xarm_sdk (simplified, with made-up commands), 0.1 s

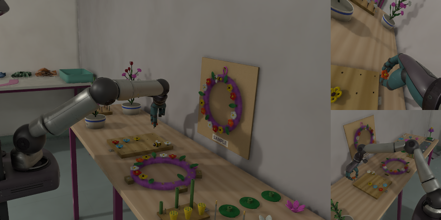R 655 85 78, 0 0 -100, 42 91 0, 24, tips 15 28 124, 24 65 125, 6 68 125, -10 42 57, -22 41 52. Base. Camera -92 -1206 557, 51 82 -26, 85 -52 3
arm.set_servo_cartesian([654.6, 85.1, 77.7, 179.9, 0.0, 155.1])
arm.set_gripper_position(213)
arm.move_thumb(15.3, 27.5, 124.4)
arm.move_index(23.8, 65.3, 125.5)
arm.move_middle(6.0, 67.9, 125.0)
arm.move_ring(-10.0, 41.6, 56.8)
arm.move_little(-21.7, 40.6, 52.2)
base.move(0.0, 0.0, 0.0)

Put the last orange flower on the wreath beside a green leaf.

arm.set_servo_cartesian([625.5, 27.3, 90.2, 179.9, -0.1, 152.1])
arm.set_gripper_position(85)
arm.move_thumb(16.3, 38.9, 121.6)
arm.move_index(22.8, 58.9, 123.8)
arm.move_middle(5.6, 62.4, 123.3)
arm.move_ring(-10.0, 42.1, 56.2)
arm.move_little(-21.5, 41.1, 51.8)
base.move(-0.2, 0.1, 0.0)
